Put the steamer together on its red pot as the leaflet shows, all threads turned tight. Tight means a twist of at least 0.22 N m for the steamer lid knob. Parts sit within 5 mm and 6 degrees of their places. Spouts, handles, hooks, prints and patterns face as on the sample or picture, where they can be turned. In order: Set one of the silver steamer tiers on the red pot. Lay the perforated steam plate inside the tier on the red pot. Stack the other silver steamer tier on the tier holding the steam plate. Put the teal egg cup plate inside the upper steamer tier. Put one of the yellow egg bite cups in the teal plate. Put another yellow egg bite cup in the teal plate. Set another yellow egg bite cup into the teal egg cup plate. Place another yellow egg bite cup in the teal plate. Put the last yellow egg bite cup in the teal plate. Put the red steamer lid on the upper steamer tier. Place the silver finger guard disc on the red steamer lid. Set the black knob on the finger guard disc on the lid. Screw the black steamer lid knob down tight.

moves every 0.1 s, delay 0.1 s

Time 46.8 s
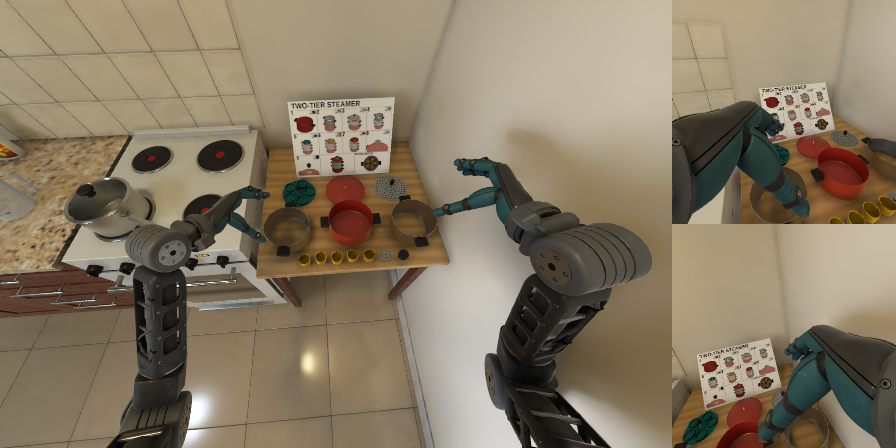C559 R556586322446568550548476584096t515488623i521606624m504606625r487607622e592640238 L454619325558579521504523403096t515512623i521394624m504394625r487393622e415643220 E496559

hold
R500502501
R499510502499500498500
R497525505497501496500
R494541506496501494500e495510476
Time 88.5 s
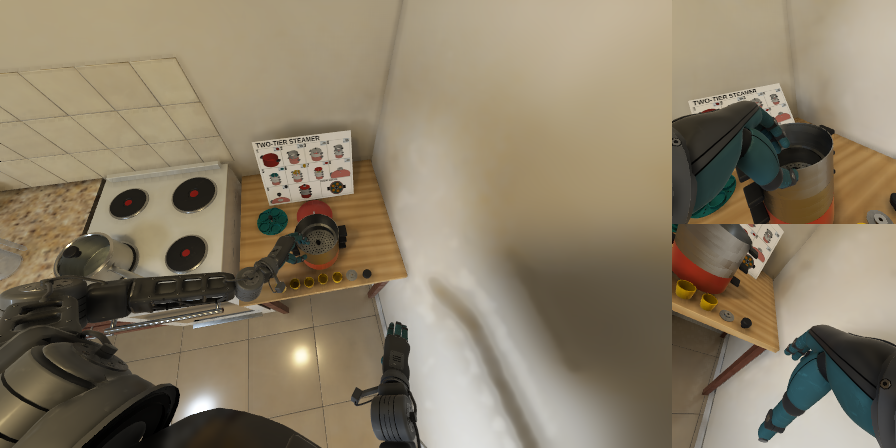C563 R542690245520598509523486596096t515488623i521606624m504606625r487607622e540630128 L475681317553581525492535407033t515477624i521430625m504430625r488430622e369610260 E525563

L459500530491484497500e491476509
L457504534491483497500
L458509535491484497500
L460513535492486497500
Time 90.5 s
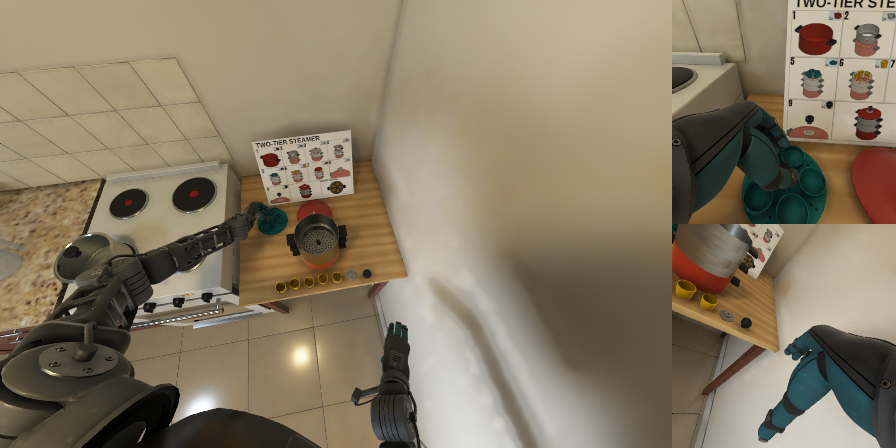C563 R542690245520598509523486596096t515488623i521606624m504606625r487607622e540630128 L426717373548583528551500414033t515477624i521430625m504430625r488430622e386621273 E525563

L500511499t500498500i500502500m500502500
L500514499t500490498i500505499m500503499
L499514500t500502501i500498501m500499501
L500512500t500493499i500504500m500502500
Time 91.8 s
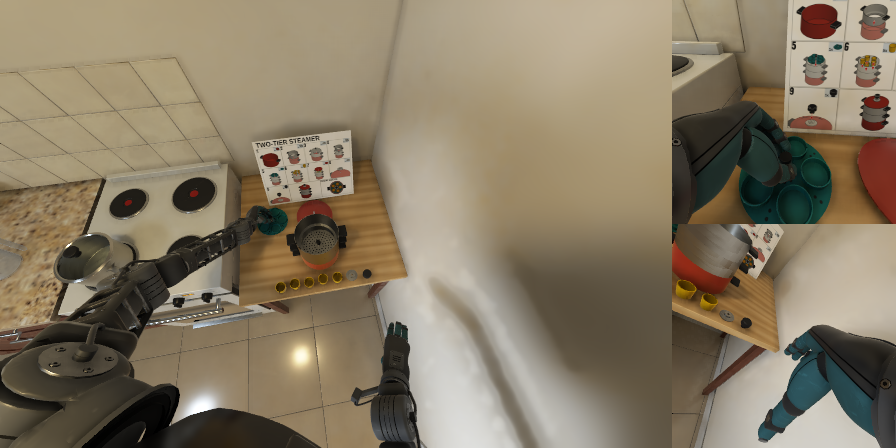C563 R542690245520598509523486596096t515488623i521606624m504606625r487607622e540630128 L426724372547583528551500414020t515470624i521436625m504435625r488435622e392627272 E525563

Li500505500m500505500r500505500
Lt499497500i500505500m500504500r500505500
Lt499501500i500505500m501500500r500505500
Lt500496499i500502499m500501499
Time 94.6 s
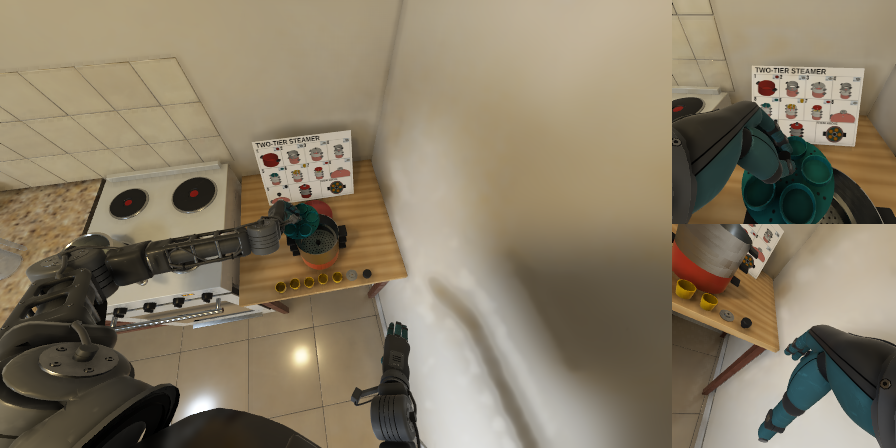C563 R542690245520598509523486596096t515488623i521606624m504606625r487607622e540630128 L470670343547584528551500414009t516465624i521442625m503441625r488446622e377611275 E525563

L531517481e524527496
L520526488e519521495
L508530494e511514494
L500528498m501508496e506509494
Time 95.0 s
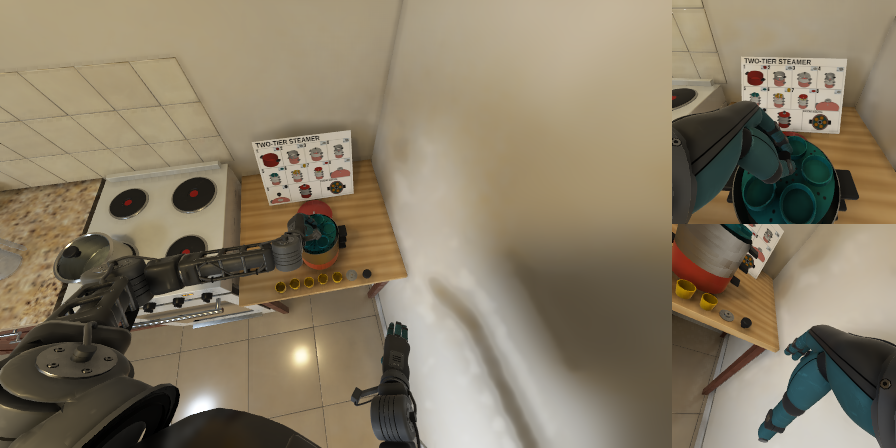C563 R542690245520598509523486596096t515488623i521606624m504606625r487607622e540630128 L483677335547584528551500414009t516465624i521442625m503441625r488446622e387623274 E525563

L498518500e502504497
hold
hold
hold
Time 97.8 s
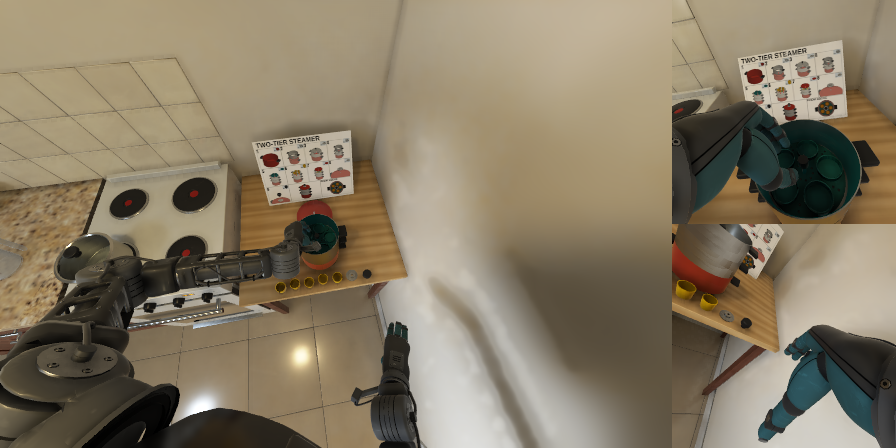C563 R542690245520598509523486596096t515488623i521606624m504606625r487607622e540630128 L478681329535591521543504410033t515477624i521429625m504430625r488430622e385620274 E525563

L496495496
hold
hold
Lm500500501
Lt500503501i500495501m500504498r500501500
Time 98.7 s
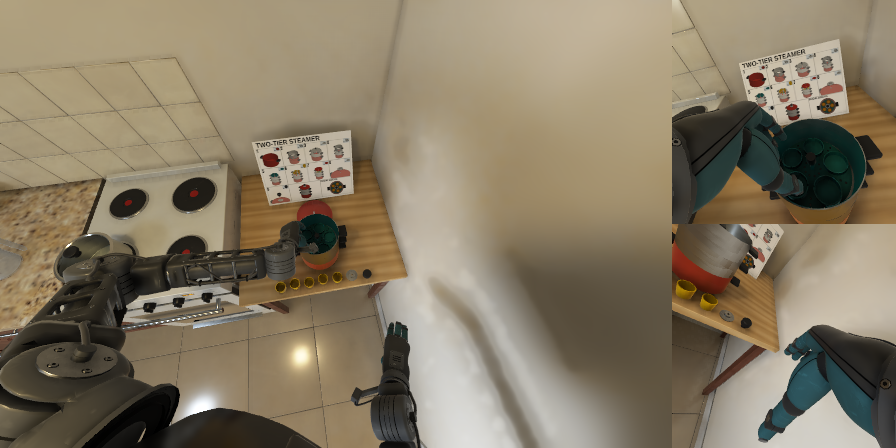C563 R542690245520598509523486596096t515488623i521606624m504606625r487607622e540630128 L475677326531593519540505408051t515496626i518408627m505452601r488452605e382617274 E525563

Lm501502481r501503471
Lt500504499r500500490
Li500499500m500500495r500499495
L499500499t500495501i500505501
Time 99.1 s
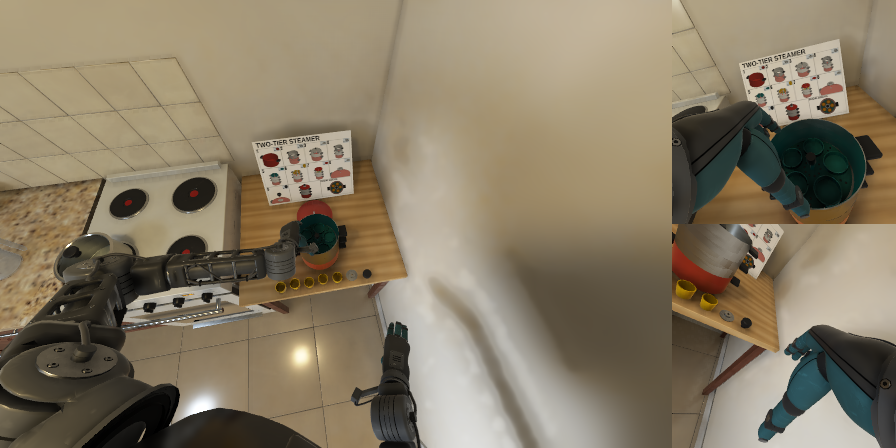C563 R542690245520598509523486596096t515488623i521606624m504606625r487607622e540630128 L475677326531593519540505408072t515512623i515395624m506457575r490460568e382617274 E525563

L495500495500501502500t500488502i500511502
L489500490499502503500t500486501i500512501
L480503481498503506500t500488500i500507499
L474507474498505508500t500490499
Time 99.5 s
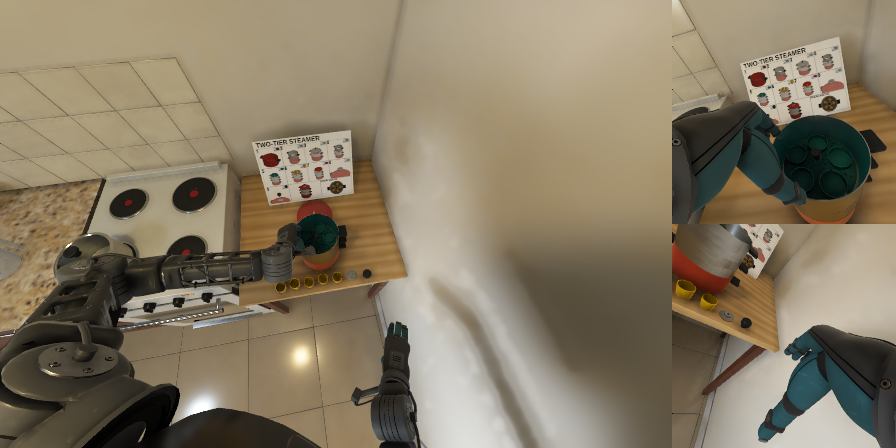C563 R542690245520598509523486596096t515488623i521606624m504606625r487607622e540630128 L472677323529594517538505408052t515499625i515409627m506456574r490460566e381616274 E525563

L472517469497507511500t500489500i500507499
L474527469496508513500t500494500i500511500
L478537473495509515500t500495500i500510500
L481545476495510516500t500497500i500505500e504509496
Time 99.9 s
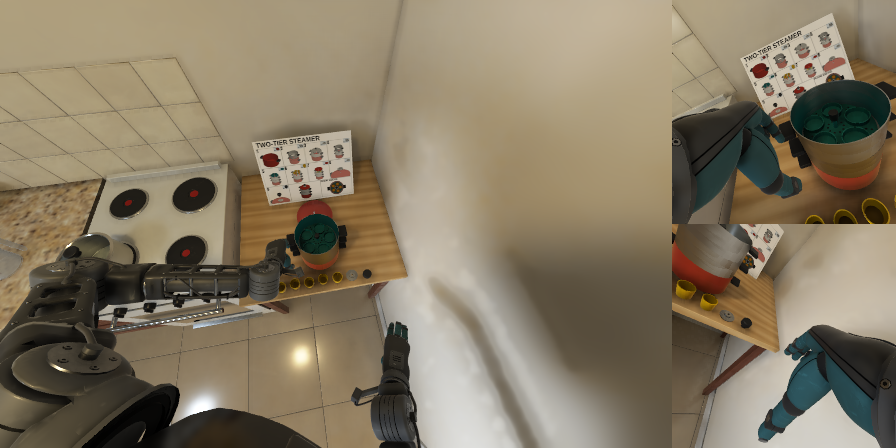C563 R542690245520598509523486596096t515488623i521606624m504606625r487607622e540630128 L461686311514598511528506404036t515488624i515418625m506456574r490460566e374611270 E525563

L483549478495510516500t500497500i500502500e509514497
L484550480495510516500t500501500e511517495
L483549480495510516500t500495499i500508499m500500499r500500499e513518493
L484547481495509516500t499500500i500501500m501500500r499500500e514519493
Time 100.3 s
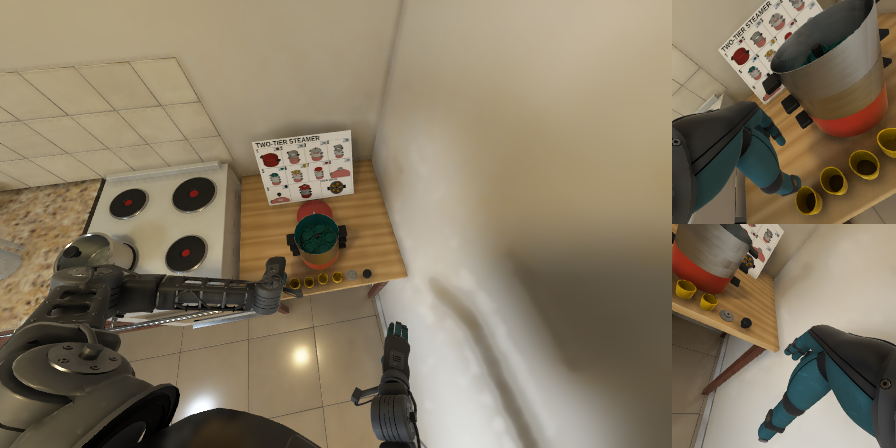C563 R542690245520598509523486596096t515488623i521606624m504606625r487607622e540630128 L452706302492600503512504401033t515486624i515422625m506456574r490460566e377616268 E525563

L486540483496508513500t500499500i500499500e513517495
L489531487497506510500m500500501
L493517493499503506500
L498506498r501500500
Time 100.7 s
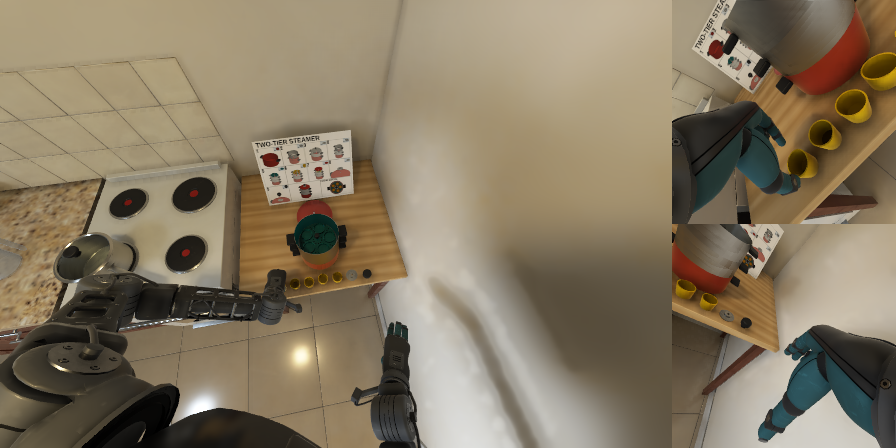C563 R542690245520598509523486596096t515488623i521606624m504606625r487607622e540630128 L446721295475597500501500400031t515485624i515423625m506456574r489460566e382623266 E525563

hold
hold
L500502500
L500504500
L500507500
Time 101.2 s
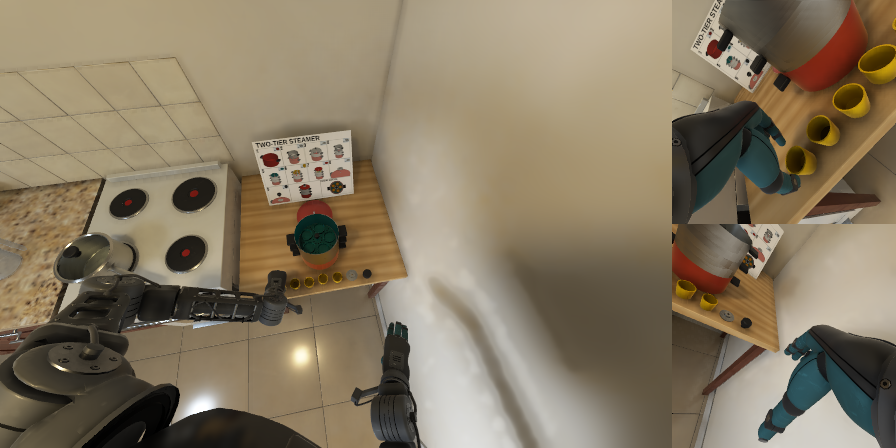C563 R542690245520598509523486596096t515488623i521606624m504606625r487607622e540630128 L446722295474597500501500400031t515485624i515422625m506456575r490460566e383624266 E525563

L500510500499500500500
L501511500
L501510500
L500506500
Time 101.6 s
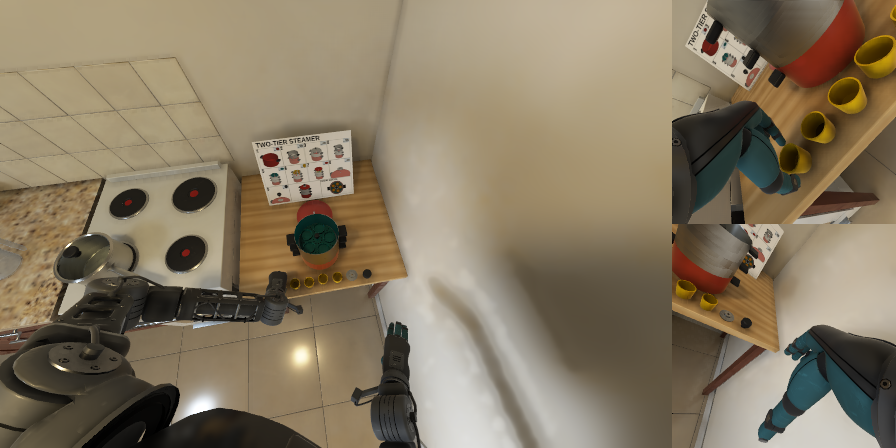C563 R542690245520598509523486596096t515488623i521606624m504606625r487607622e540630128 L446726295474597499501499400031t515485624i515422625m506456575r490460566e384626265 E525563

hold
L500500500
hold
Lt500495500i500505500
hold
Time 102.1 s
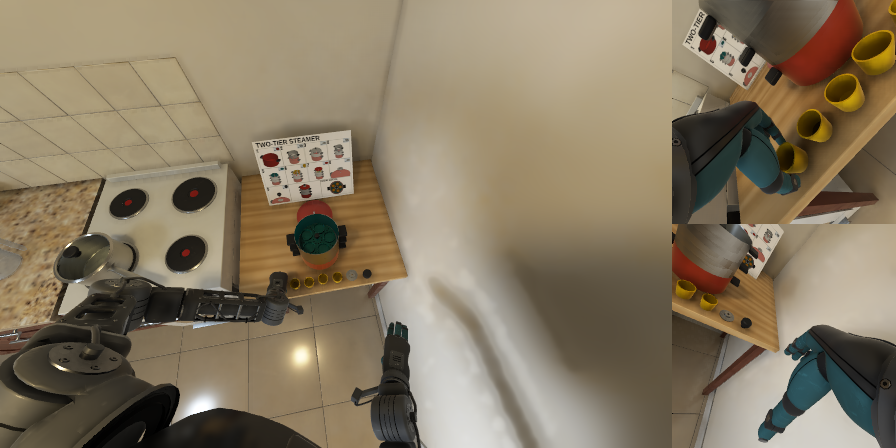C563 R542690245520598509523486596096t515488623i521606624m504606625r487607622e540630128 L446727295474597499501499400030t515485624i515423625m506456575r490460566e385626265 E525563

Lt500495500i500505500
Lt500496500i500505500
Lt500496500i500505500
Lt499500500i500502500
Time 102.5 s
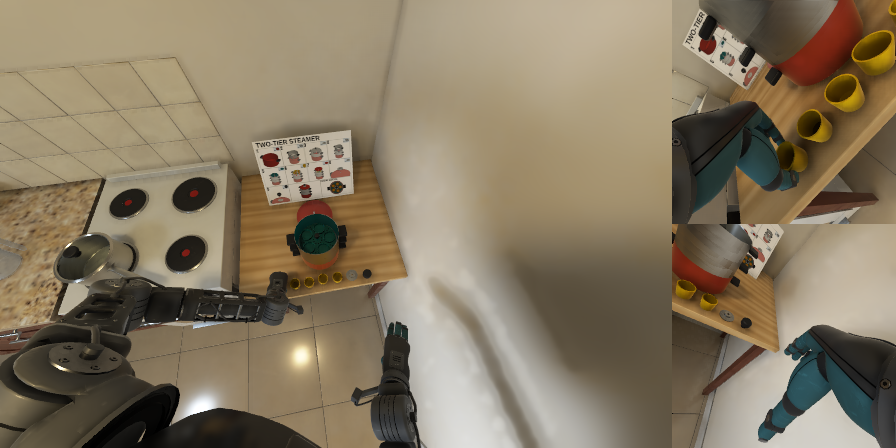C563 R542690245520598509523486596096t515488623i521606624m504606625r487607622e540630128 L446727295474597499501499400022t515479624i515428625m506456575r490460566e385626265 E525563

Lt500497499i500503499m500500499r500500499
Lt501493499i501507499m500500497r500500497
L500499500i501506499
L500496501t501493499i501507499m500500497r500500497
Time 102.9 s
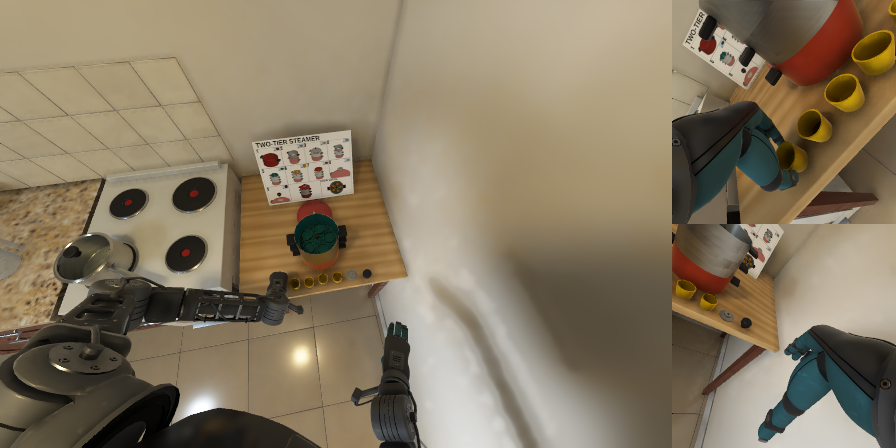C563 R542690245520598509523486596096t515488623i521606624m504606625r487607622e540630128 L446727295474597499501499400021t515479624i515430625m506456573r490460565e385626265 E525563

L500491502t500493499m500500497r500500497
L501481506m500500497
L502470511m500500497r500500497
L503460517500499500500e490482513
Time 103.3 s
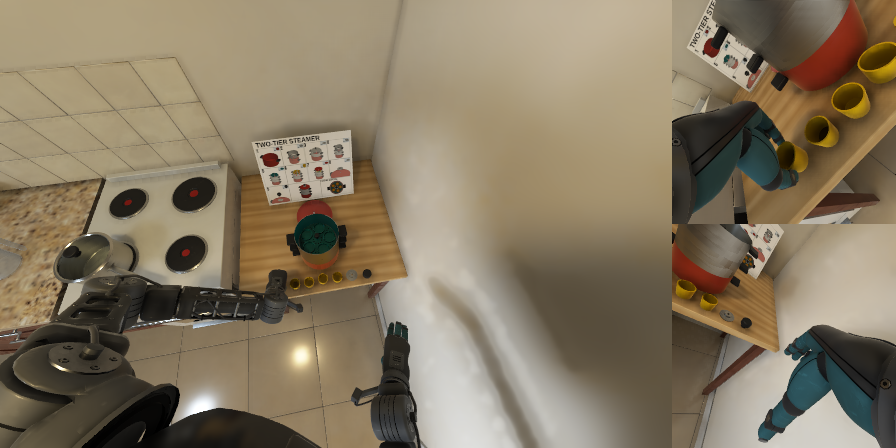C563 R542690245520598509523486596096t515488623i521606624m504606625r487607622e540630128 L447722296474597499501499400020t515478624i516430625m506456569r490459561e383624265 E525563

L503453520500498500500t501493499m500500497r500499498
L504450522500498500500
L505450522500498500500
L505450523m500499498r499499499
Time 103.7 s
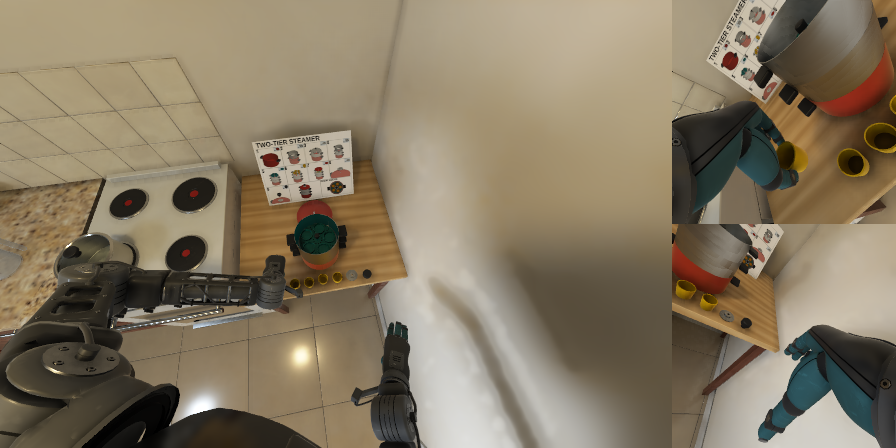C563 R542690245520598509523486596096t515488623i521606624m504606625r487607622e540630128 L448702305474597499503499400020t515478624i516430625m506456566r490459558e379617271 E525563

L506450524500498500500
L509455525500496500500e502488515
L514461527500493500500
L522469532500489500500
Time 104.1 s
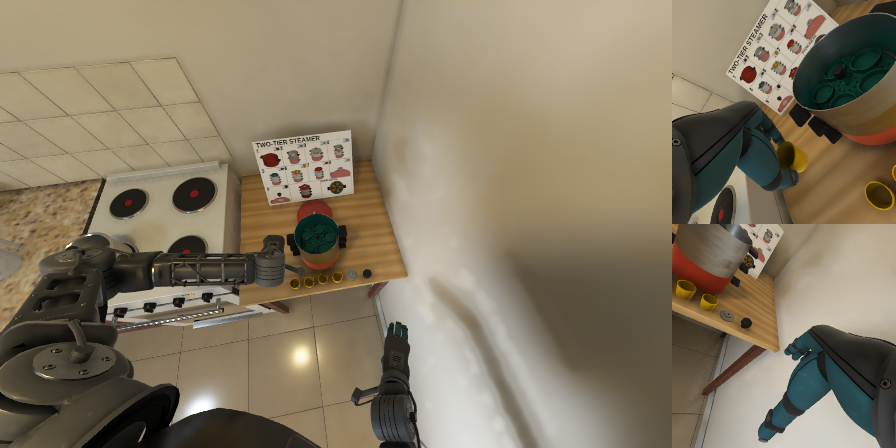C563 R542690245520598509523486596096t515488623i521606624m504606625r487607622e540630128 L451683315475597498508500400021t515478624i516430625m506455564r489458558e377610276 E525563

L529477535500486500500
L533485535500484500500
L533492531500482501500
L529503519500481501500
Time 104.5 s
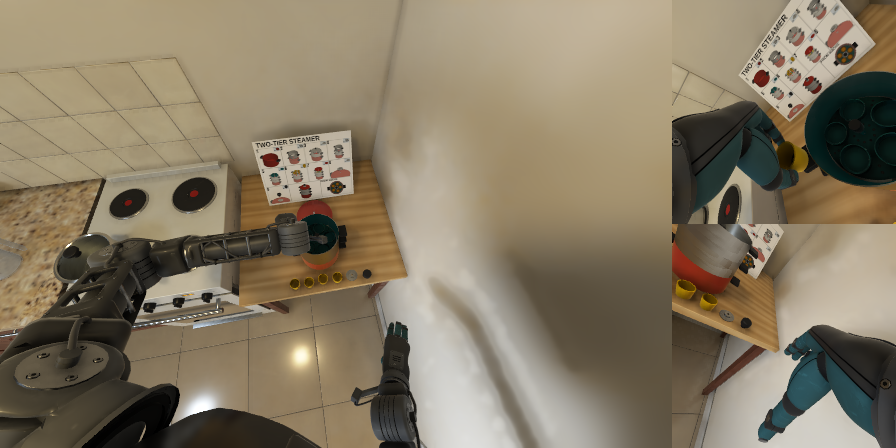C563 R542690245520598509523486596096t515488623i521606624m504606625r487607622e540630128 L463674328476597492528499404021t515478624i516430625m506455564r489458558e391617283 E525563

L525513507500482500500
L518524494500483500500e533517499
L514530487501483500500
L510530486501487500500
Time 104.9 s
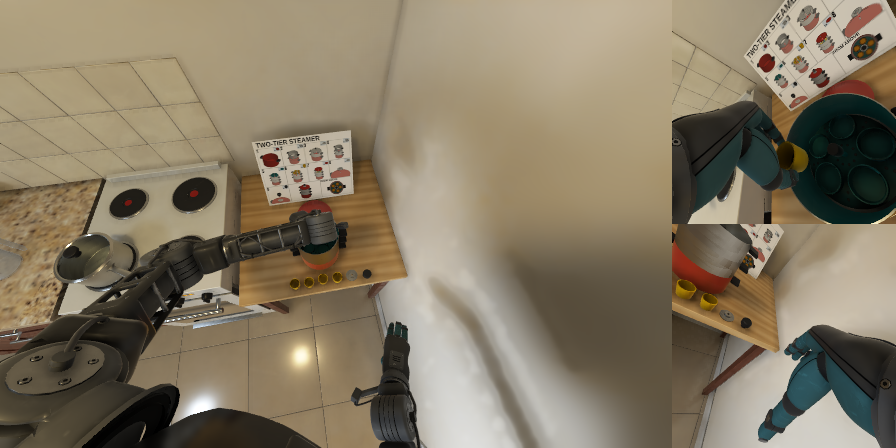C563 R542690245520598509523486596096t515488623i521606624m504606625r487607622e540630128 L473680330478596485552499415021t515478624i516430625m506455564r489458558e408626285 E525563

L507525489500491500500
L503514495500495500500
L501505498
hold
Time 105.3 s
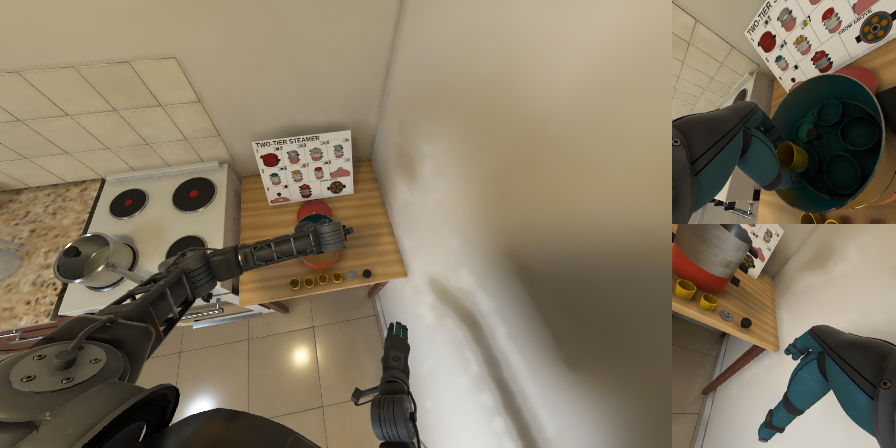C563 R543690245520598509523486596096t515488623i521606624m504606625r487607622e540630128 L475689326480597483562499422021t515478624i516430625m506455564r489458558e415631282 E525563

L500500500
hold
L500503500
L500506499501500501500
L501509499
L501511499501500501500
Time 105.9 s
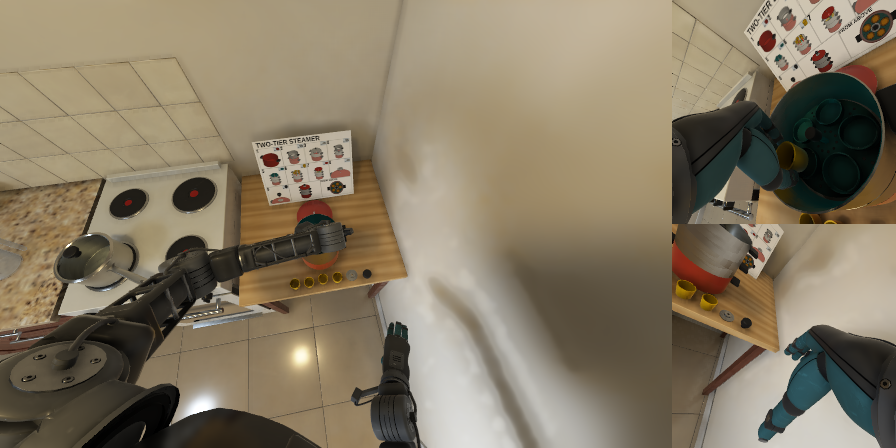C563 R542690245520598509523486596096t515488623i521606624m504606625r487607622e540630128 L475690326480597483562500422021t515478624i516430625m506455564r489458558e416631282 E525563

L500511499t502493499i500507499
L499509499
L500505500
hold
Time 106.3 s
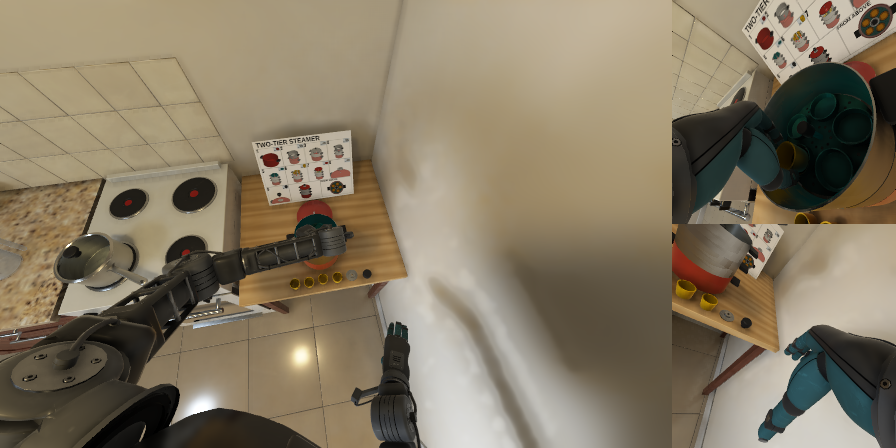C563 R542690245520598509523486596096t515488623i521606624m504606625r487607622e540630128 L475694326479596484562501422021t516478624i515430626m506455564r489458558e417632281 E525563

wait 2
L500500500t500496499i500504499
Lt500501500i500501500
L500499500t500502500i500498500
L500498500t500504500i500496500
L500497500t500506500i500492500m500501503r500501502
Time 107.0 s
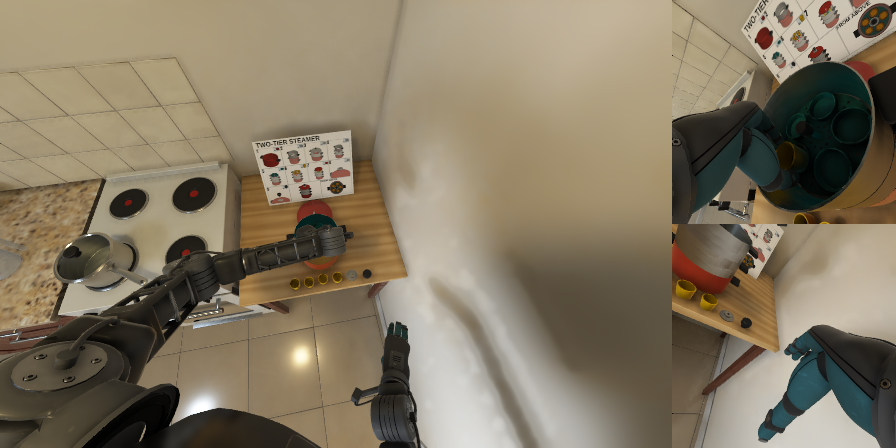C563 R542690245520598509523486596096t515488623i521606624m504606625r487607622e540630128 L475694326479596484562501422023t516480624i514429626m506455564r489458558e417632281 E525563

L500494501t500505500m500501505r500501505
L498487501501501499500t500502500i501497500m500500506r500501505
L496480503502501497500m500500506r501501505
L492475505504502493500m500500505r501501504e476490503
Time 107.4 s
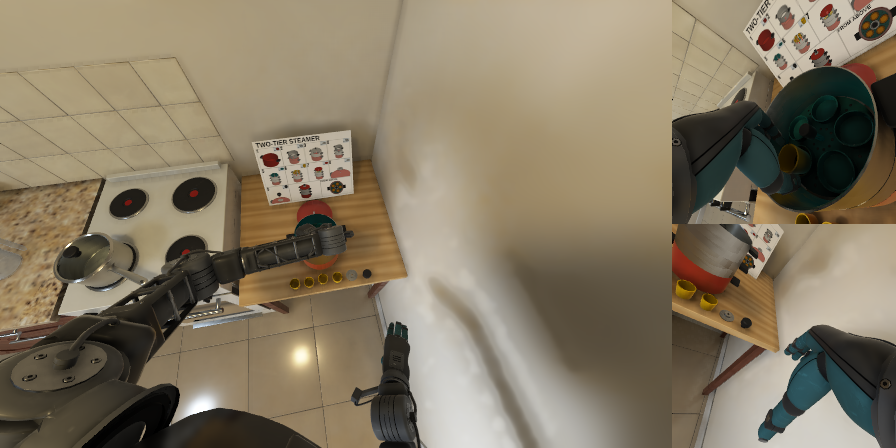C563 R543690245520598509523486596096t515488623i521606624m504606625r487607622e540630128 L475691326479597485562501421031t515485624i515422626m506456569r489459562e416632281 E525563

L489472507507503489500e466487501
L484474503509504487500
L482481495509505485500
L480491481510505484500
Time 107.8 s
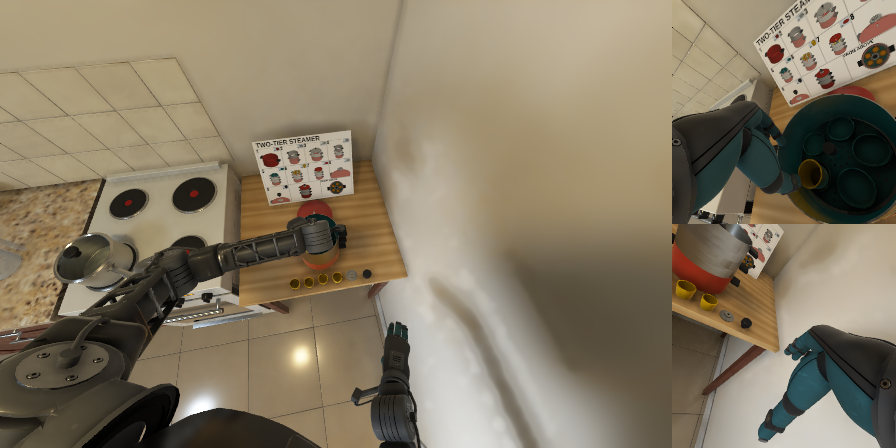C563 R542690245520598509523486596096t515488623i521606624m504606625r487607622e540630128 L471681328492600495559500419031t515485624i515422626m506456574r490460566e403627281 E525563

L479501469510505484500
L481512461508504486500
L484522461507504488500e465482478
L488533466505503492500e480491481
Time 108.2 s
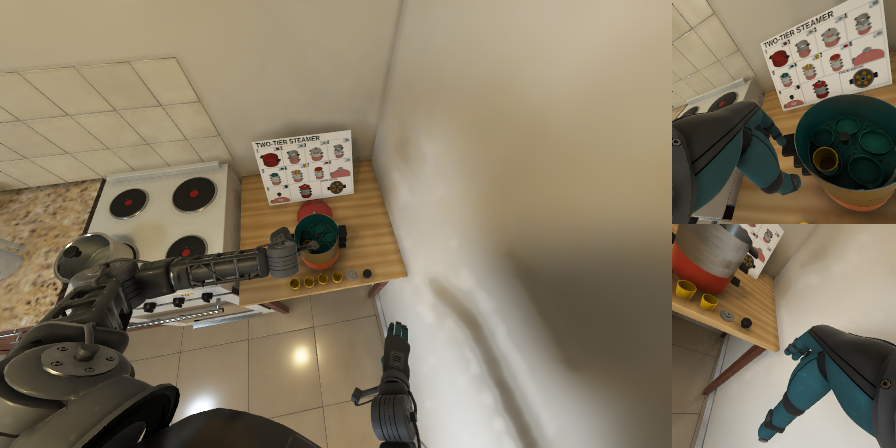C563 R542690245520598509523486596096t515488623i521606624m504606625r487607622e540630128 L464680318514599508553499415031t515485624i515422626m506456574r490460566e382620271 E525563

L492542473503501496500e493503483
L497549479501500498500e504514484
L498552482e509519485
L498553483e512520486
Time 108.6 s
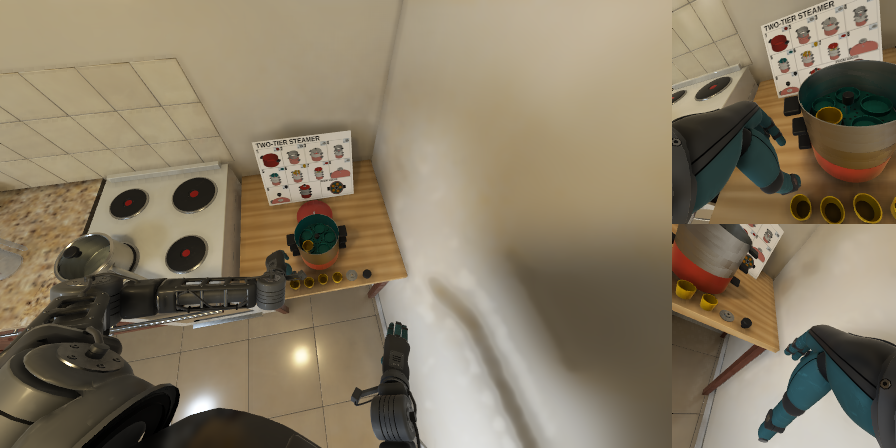C563 R542690245520598509523486596096t515488623i521606624m504606625r487607622e540630128 L461697306523597513551500414031t515485624i515422626m506456574r490460566e378620264 E525563

L499550484e513519487
L499543487e513516489
L499533490
L499518494
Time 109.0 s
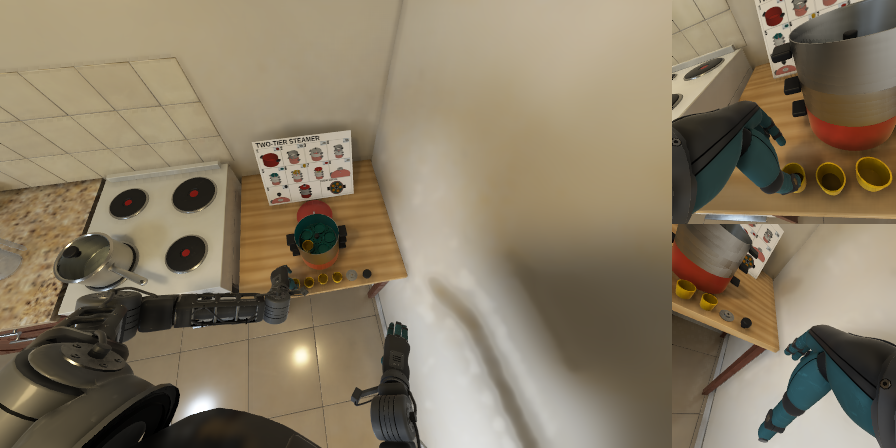C563 R542690245520598509523486596096t515488623i521606624m504606625r487607622e540630128 L460717300523597513551500414031t515485624i515422626m506456574r490460566e383628258 E525563

L500506498
hold
hold
L500500500
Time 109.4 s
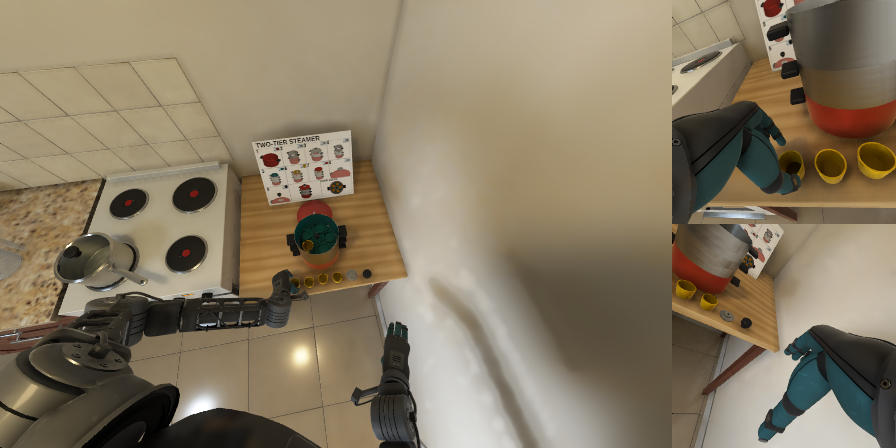C563 R542690245520598509523486596096t515488623i521606624m504606625r487607622e540630128 L460722298523597513551500414031t515485624i515422626m506456574r490460566e385630257 E525563

hold
L500501500
L500503500
L500506500
L500509500
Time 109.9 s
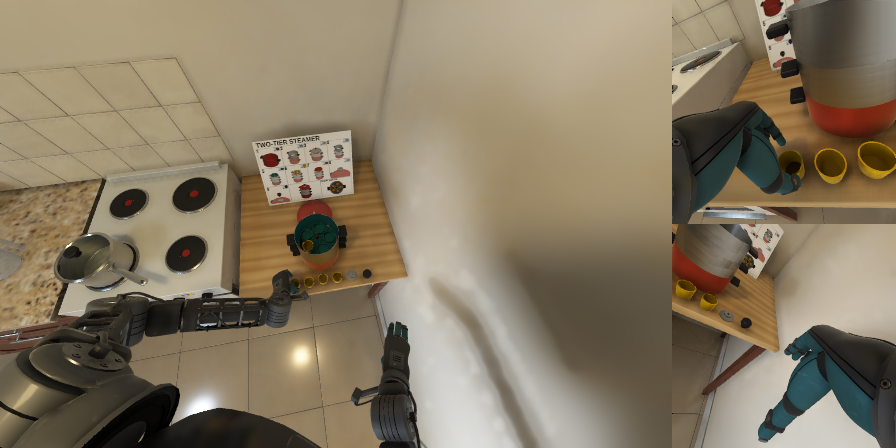C563 R542690245520598509523486596096t515488623i521606624m504606625r487607622e540630128 L460723298522597513551500414031t515485624i515422626m506456574r490460566e385630257 E525563

L500510500
L500511500
L500508500
L500504500
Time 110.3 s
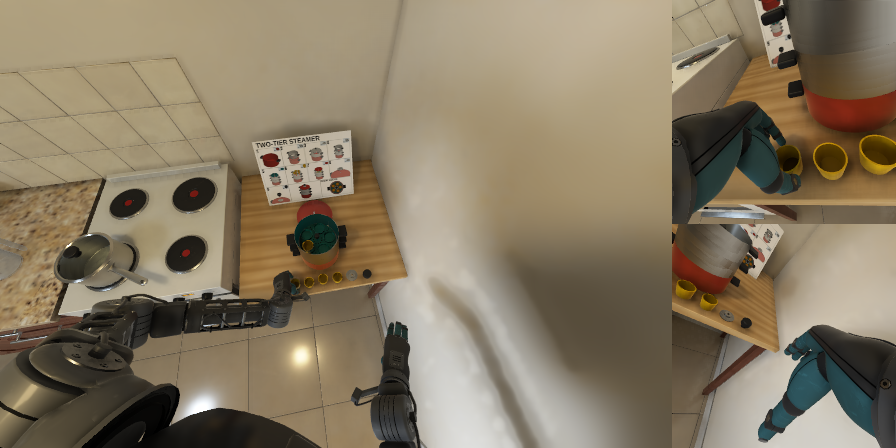C563 R542690245520598509523486596096t515488623i521606624m504606625r487607622e540630128 L460727298522597513551500414031t515485624i515422626m506456574r490460566e387631256 E525563

hold
hold
Lt500495500i500505500
hold
Li500505500
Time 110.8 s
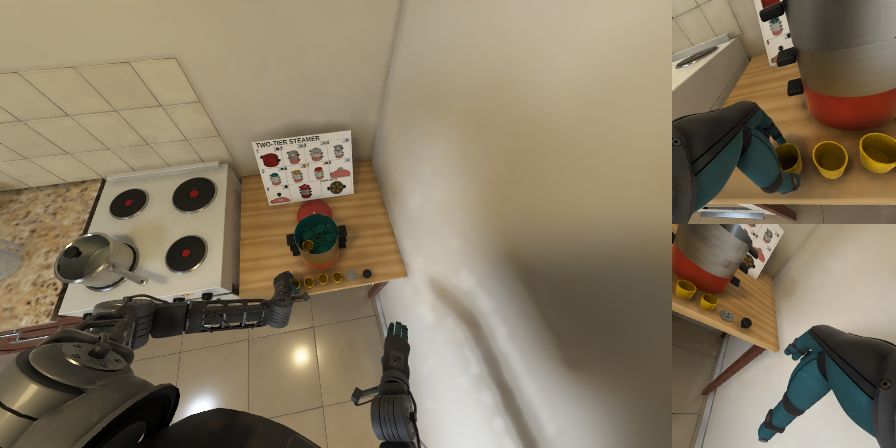C563 R542690245520598509523486596096t515488623i521606624m504606625r487607622e540630128 L460728298522597513551500414027t515482624i515425626m506456574r490460566e387632256 E525563

Lt500496500i500506500
hold
Lt499500500i500502500
Lt500496499i500505498m500500499r500500499
